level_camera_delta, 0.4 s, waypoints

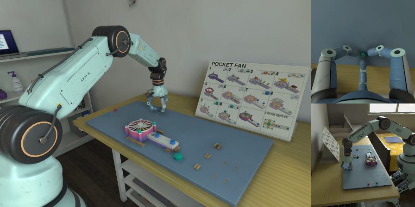R -4 420 958, 0 100 0, -37 0 93, 25, tips 0 -20 133, 18 10 133, -17 10 133. Base. Camera 441, -2 37 93, 100 6 0

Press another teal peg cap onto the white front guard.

R500501501500500500488t500506500i495497500m505497500 B500500500
